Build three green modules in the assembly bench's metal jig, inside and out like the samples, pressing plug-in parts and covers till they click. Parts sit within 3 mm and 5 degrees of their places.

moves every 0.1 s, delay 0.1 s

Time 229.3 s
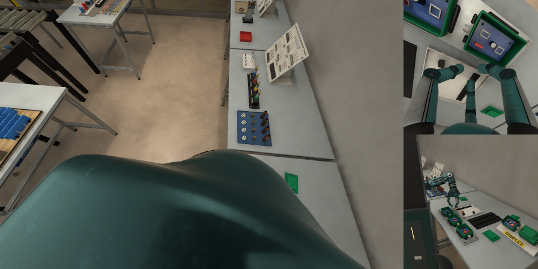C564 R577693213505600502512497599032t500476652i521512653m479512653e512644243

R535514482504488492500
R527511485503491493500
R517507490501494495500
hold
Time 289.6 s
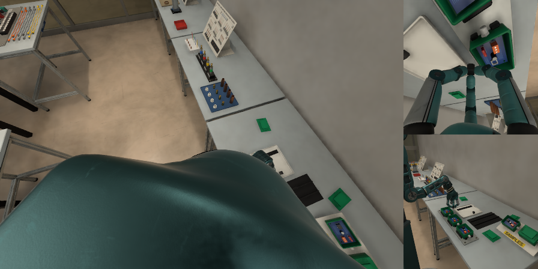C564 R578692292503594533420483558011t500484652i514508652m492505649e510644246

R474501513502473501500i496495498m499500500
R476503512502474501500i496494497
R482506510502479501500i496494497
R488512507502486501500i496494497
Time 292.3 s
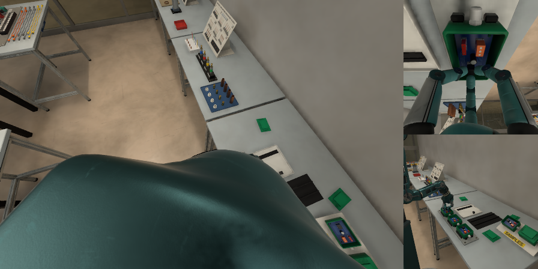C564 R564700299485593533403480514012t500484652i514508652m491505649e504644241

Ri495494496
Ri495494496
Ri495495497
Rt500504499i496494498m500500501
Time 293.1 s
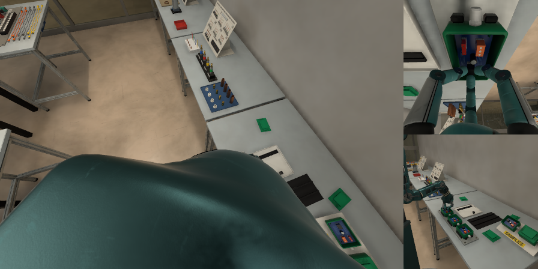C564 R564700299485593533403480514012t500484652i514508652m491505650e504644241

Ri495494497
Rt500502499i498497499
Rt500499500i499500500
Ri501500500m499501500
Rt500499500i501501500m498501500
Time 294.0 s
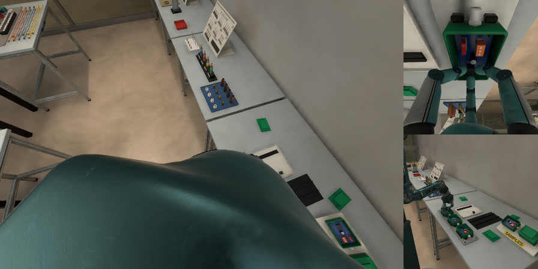C564 R564700299485593533403480514017t500481652i516510652m489506650e504644241

R500499500
Ri500500501
R500497500
R500495500t500499500
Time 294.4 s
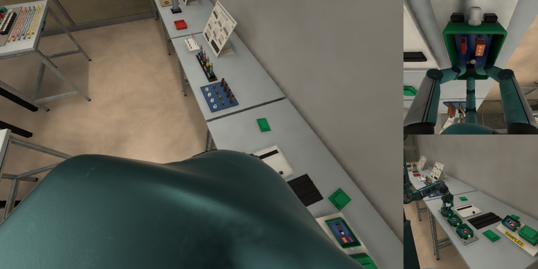C564 R564700299485593533403480514021t500480652i518510652m486508650e504644241

R500493500m499501501
R500493500m497501501
R500495500
Ri501500500m497502501
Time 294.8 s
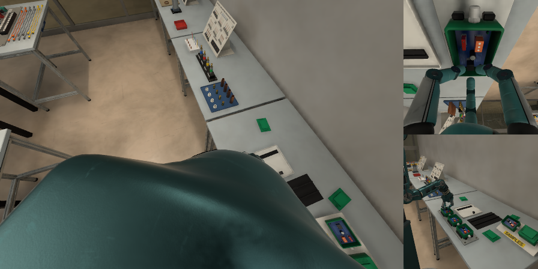C564 R564697299486593533403480514023t500479652i517510653m485509651e504644241

R500499500m498501501
hold
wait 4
R500500500498501499500t500505500i495497500m504498500
R500500501495501498500
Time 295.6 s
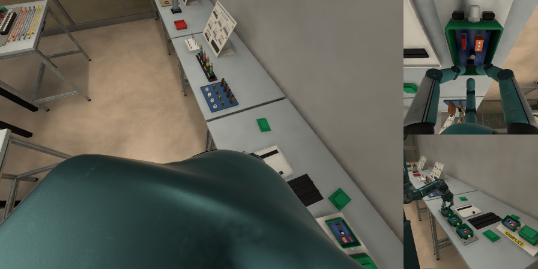C564 R564697299485593533403480514025t500479652i518510653m482510652e504644241

R500500501493500497500t500505500m504498500
R500500501492500497500t500505500i495497500m504498500
R499500501491500497500t500505500i495497500m504498500
R499500502491500496500t500505500i495497500m504498500
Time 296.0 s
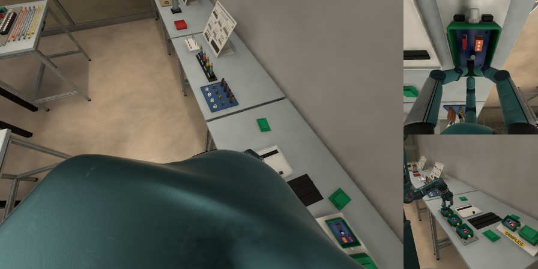C564 R564697299489596525403485516014t500485652i513507653m486508652e506644242

R500500501491499496500t500505500i495497500m504498500
R500500501491500496500t500505500i495497500m504498500
R500500501491500496500t500505500i495497499m504497500
R500500501491500496500t500505500i496498499m505497500
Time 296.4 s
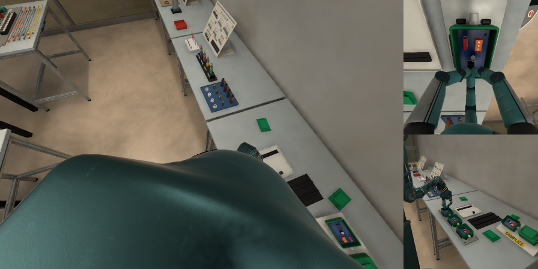C564 R564697299495599512402493518002t500491653i507504653m491505653e508644245

R500500501492500497500t500502499m502499499
R499501500494500498500t500505497i492496496m506497497
R500503500497500499500t500506497
R500506500
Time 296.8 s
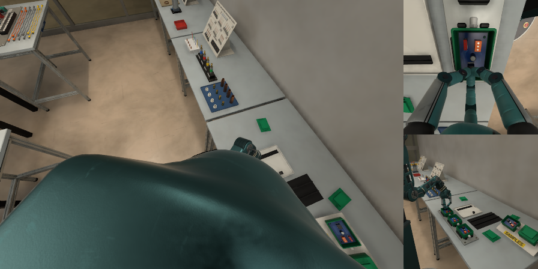C564 R564697299499600501402499518000t500492653i507504654m492504653e510644247

R500508500
R499510500
R499513500t500511495i486492492m512493493
R500515500t500516491i479488486m519489487
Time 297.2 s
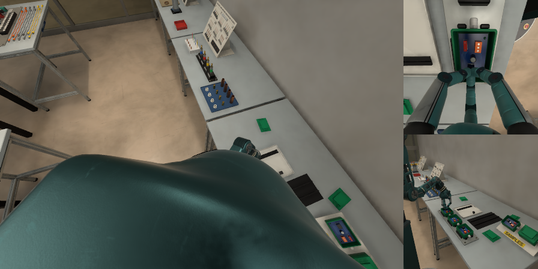C564 R565698299500600500402500518000t500493653i506504653m493504653e511644249

Rt500518490i477487484m521488485
Rt500518490
R499514500
hold
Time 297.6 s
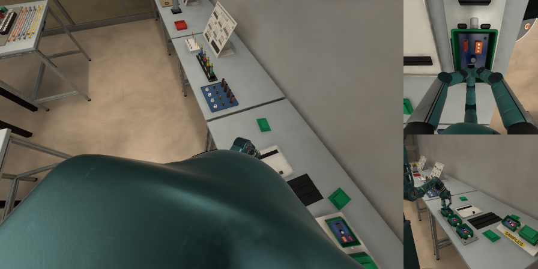C564 R566699300501600500402501518000t500494653i506503653m494504652e511644249

R499513500t500517490i478487485
R499509500t500509493i486492490m513493490
R500503500t500495498i501501497m498501497
R502491499t500486500i512507500m488507500
R508480498501500501500t500486501i513508501m488507501
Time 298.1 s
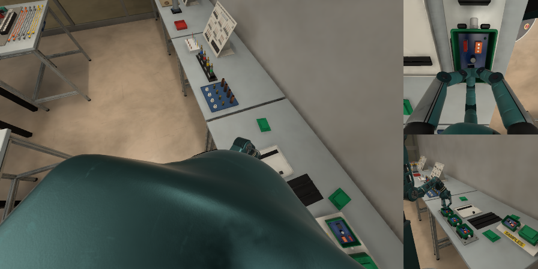C564 R565699299500600500402500518000t500492651i506503652m493504651e510644248

R521480494503501501500
R534489490505501501500
R546499488507502502500
R554505487507502502500
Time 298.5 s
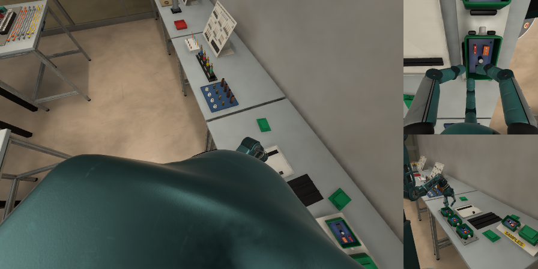C564 R573692297498600504402498519026t500479652i518511653m482510652e513643250

R557508486507502502500
R557508485508502502500
R556508485508502502500
R555507485508502501500
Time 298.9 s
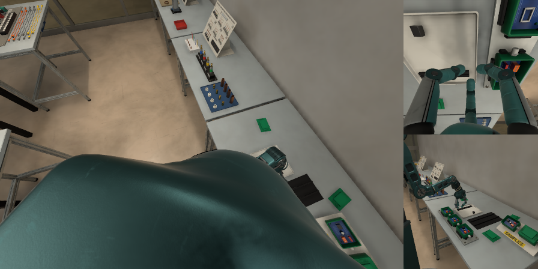C564 R595695291494599515403491521027t500478652i519511653m481511652e524641253

R553507486507502501500
R548507488506502501500
R535505492505502501500
R522503495
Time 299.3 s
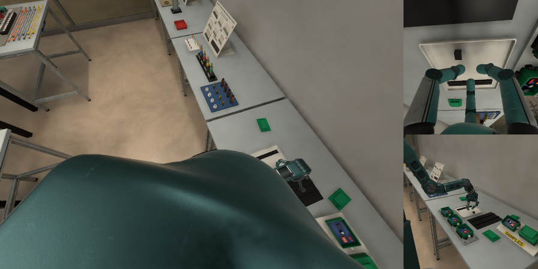C564 R617698286492597525404486523027t500478652i519511653m481511652e542635255

R509501498501501499500
R502500500
hold
hold
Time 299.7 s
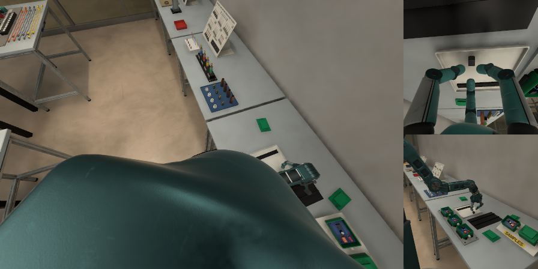C564 R623699284492596528404485524027t500478652i519511653m481511652e548633255

hold
hold
hold
hold
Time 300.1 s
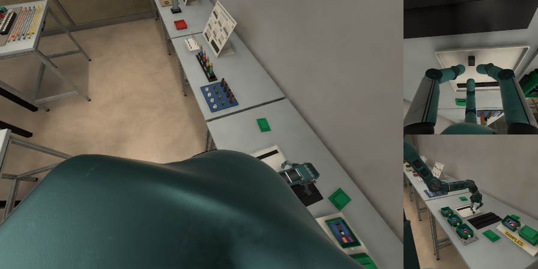C564 R623699284492596528404486524027t500478652i519511653m481511652e547633255

hold
R499504500
R499508499500499500500
R500513499
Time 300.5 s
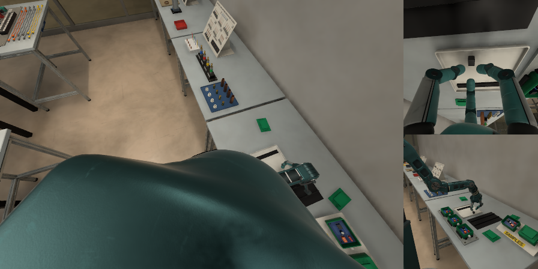C564 R623699284493596528404486524027t500478652i519511653m481511652e548633255

R500515499
R500512500
R500506500
R500502500
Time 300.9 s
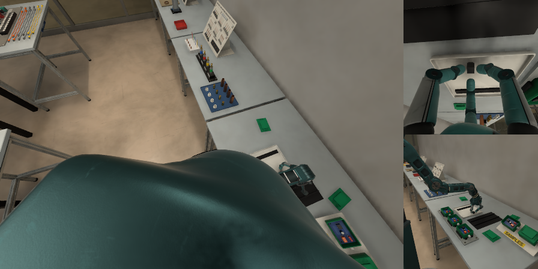C564 R623705284492596528404485523027t500478652i519511653m481511652e548632255

hold
hold
Rt500505500i495497500m504498500
hold
Rt500505500i495497500m504498500
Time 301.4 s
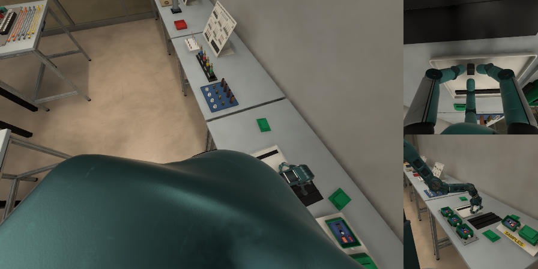C564 R623705284492596528404486523026t500479653i518511653m482511652e548632255

Rt500501499i498499499m501499499
Rt500504498i494497497m505497498
Rt500505498i493496496m506496497
hold
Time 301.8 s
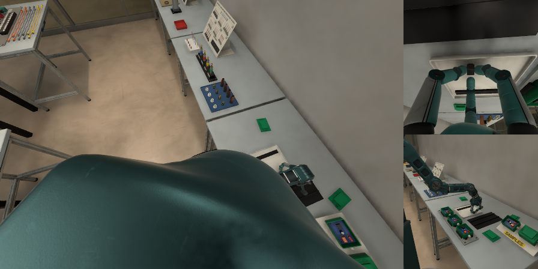C564 R623705284492596528404486523017t500483652i515508653m486508652e548632255

Rt500505498
hold
hold
Rt500505498i494496497
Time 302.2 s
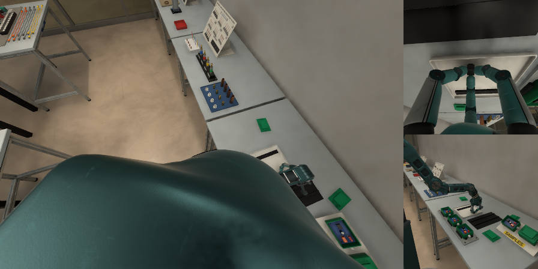C564 R623705284492596528404486523013t500484652i514508652m490506650e548632255

hold
R500499500
R500497500
R500494500
R499489500
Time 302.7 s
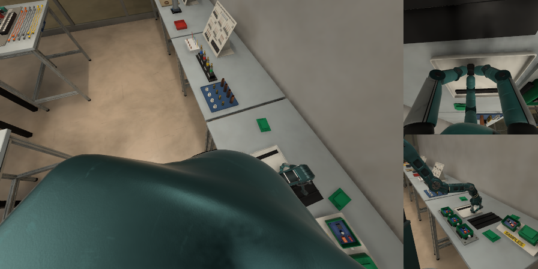C564 R623705284492596528404486523013t500484652i514508652m490506650e548632255

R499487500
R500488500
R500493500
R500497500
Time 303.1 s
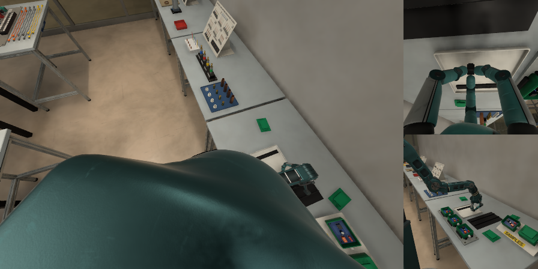C564 R623700284493596528404486523012t500484652i514508652m491505650e547633255

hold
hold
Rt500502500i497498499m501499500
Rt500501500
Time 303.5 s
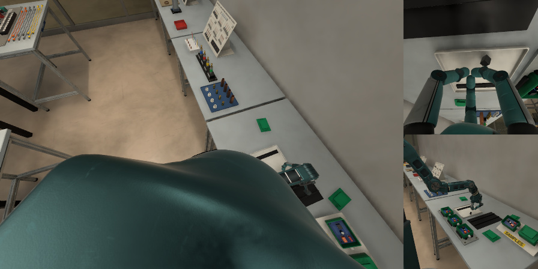C564 R623699284492596528404486523005t500488650i508505649m491505649e547633255

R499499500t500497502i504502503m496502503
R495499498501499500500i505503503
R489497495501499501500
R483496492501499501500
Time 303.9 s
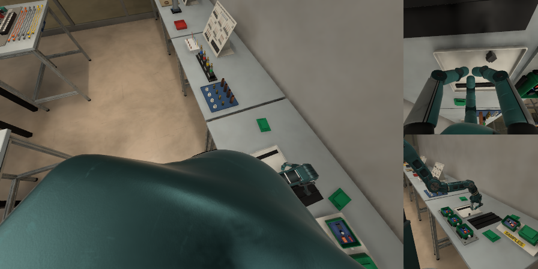C564 R621699283492596528404485522010t500486652i511506652m488507652e546633254

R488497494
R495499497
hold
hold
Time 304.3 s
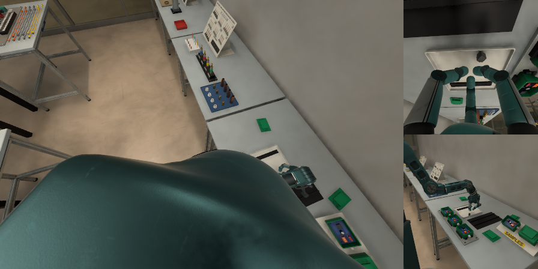C564 R618698282491595529404485522012t500486652i512507652m488507652e542636252

R498502499497496497500t500496500i504502500m497502500
R494503497493491494500t500492500i507504500m493504500
R491504496491487491500
R490504496490486490500
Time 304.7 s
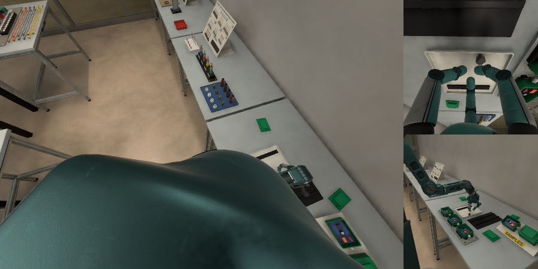C564 R616699281495597522401491514021t500481652i516509652m484509652e539637252

R491505496489485490500
R492506496489485490500
R493507497491487492500
R494507497493491494500
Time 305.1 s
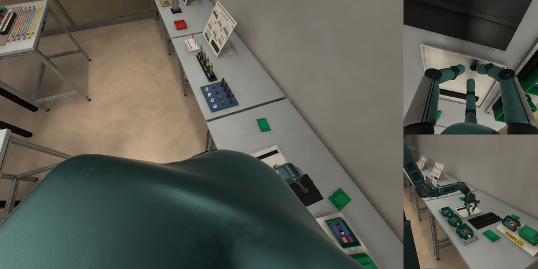C564 R613701278506600507400506493028t500478652i519511652m481511652e531640252

R497508499496495496500
R499509500
R500508500
R500505500
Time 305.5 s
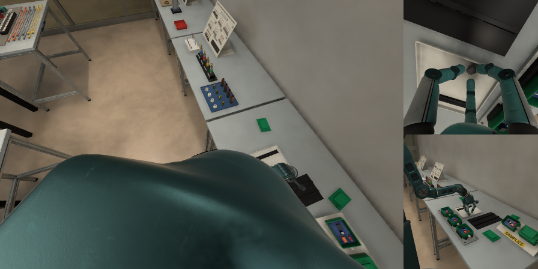C564 R612704278510599502402510486028t500478652i519511652m481511652e528641251

hold
R500501501
R501499502
R501498503
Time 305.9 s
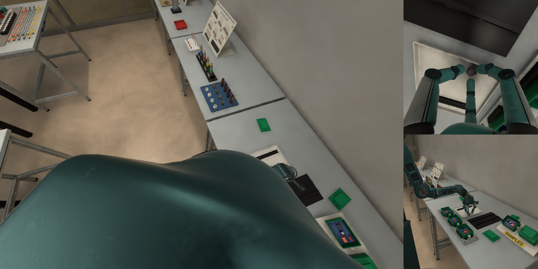C564 R612706278510599502401510486028t500478652i519511652m481511652e528641251

R502497504
R502497505
R502496506
R502497506
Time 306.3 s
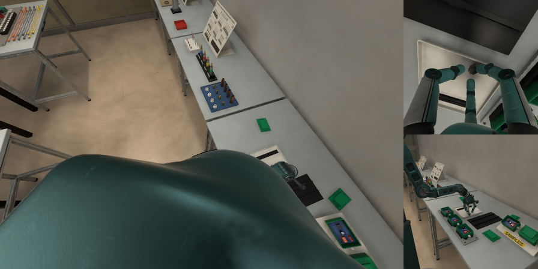C564 R613704280510599502401510486028t500478652i519511652m481511652e528641252

R502497505
R502497505
R502497505
R502498506
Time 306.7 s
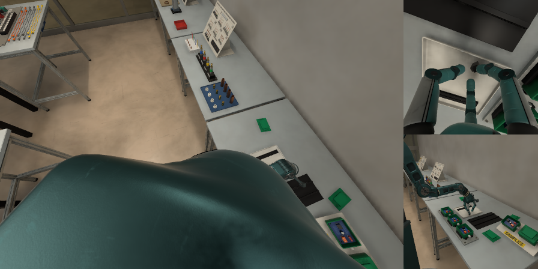C564 R614703282510599502401510486028t500478652i519511652m481511652e530640253

R502499506
R502499506
R503500506
R503500506i500500501
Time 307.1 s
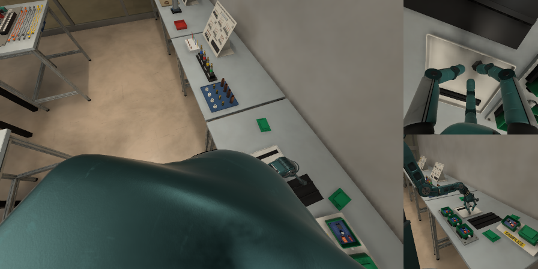C564 R615702284510599502401510486028t500478652i519511652m481511652e531640254

R502499505
R501497504
R501495503
R501493502
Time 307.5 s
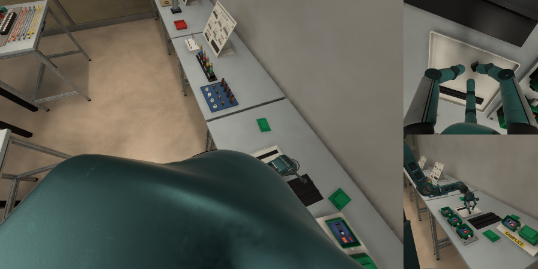C564 R615702286510599502401510486028t500478652i519511653m481511652e532639255

hold
hold
R500499500
hold
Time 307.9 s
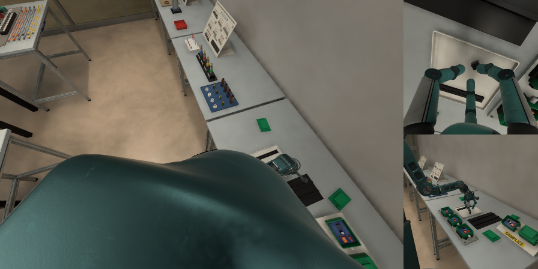C564 R616700287510599502401510486028t500478652i519511653m481511652e533639255

R500500500
hold
hold
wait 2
R500500500501502501500
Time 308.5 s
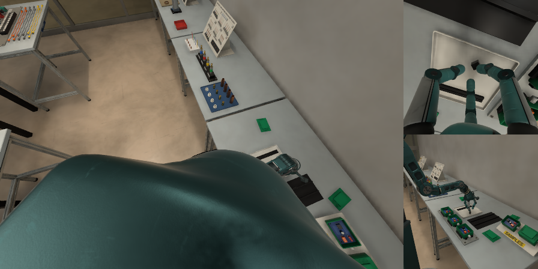C564 R616700287510599502401510486028t500478652i519511653m481511652e533639255

R500499500502506501500
R500499499503513503500
R500499498504520505500
R501499497506525506500
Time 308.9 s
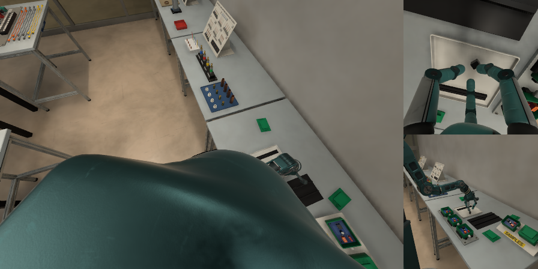C564 R616700287507600505400507499028t500478652i519511653m481511652e534639256

R500499497507527505500
R500499497508528505500
R499499497508528504500
R499499497508528503500
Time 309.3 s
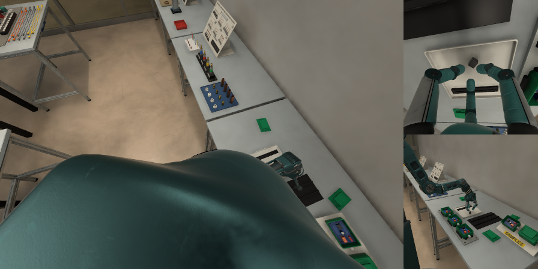C564 R615700285503599514408498538028t500478652i519511653m481511652e537637257

R500498498509528502500
R500499498509526502500
R500499497508523501500
R499499498505517500500
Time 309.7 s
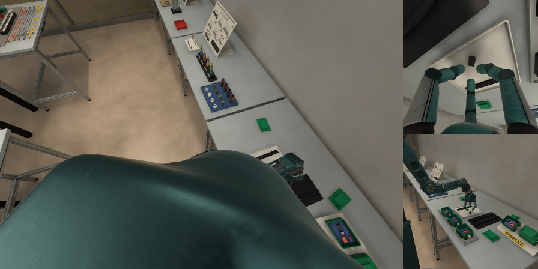C564 R615699285508597524429488569028t500478652i519511653m481511652e538637257

R499499499503511500500
hold
hold
R500500500500500500500
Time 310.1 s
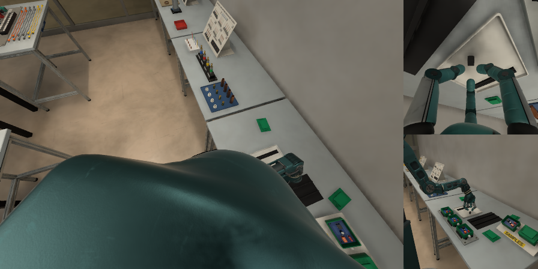C564 R615699284511596527439485578028t500478652i519511653m481511652e537637256

hold
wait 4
R500504501
R500509501
R500513500
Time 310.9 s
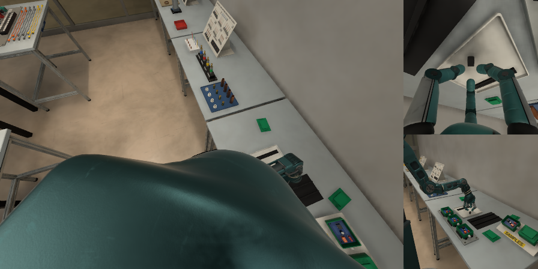C564 R615700285511596527439485578028t500478652i519511653m481511652e537637257

R500515500
R499512500
R499507500
hold
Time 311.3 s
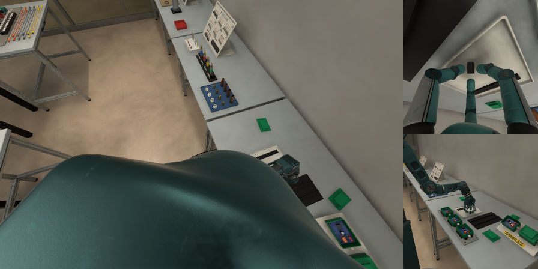C564 R615705285511596527439485578028t500478652i519511653m481511652e538637257

hold
hold
Rt500505500i495497499m504498500
hold
Ri495497500m504498500
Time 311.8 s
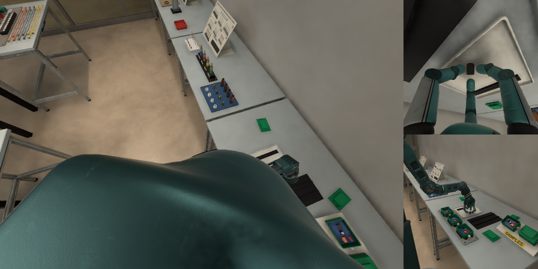C564 R615705285511596527439485578026t500479652i518511653m481511652e538637257

Rt500504500i497498500m504498500
Rt500502499i497498498m503498498
Rt500505498i494496496m506497497
hold
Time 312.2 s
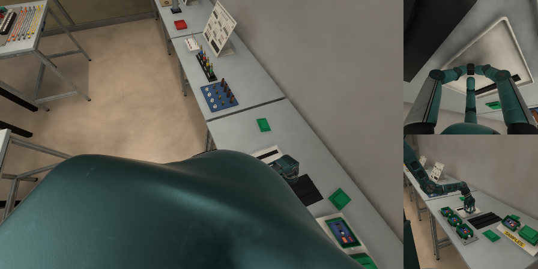C564 R615705285511596527439485578017t500483653i515508653m486508652e538637257

Rt500506498i493496497m505497498
hold
Rm502499500
hold
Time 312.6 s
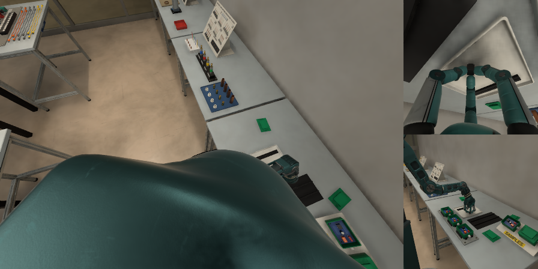C564 R615706285511596527439485578012t500484652i514508652m491505649e538637257

hold
hold
R500498500
R500494500
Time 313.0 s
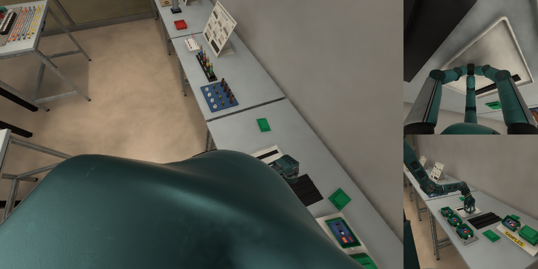C564 R615705285511596527439485578012t500484652i514508652m491505650e538637257

R500489500
R500487500
R500488500
R500492500
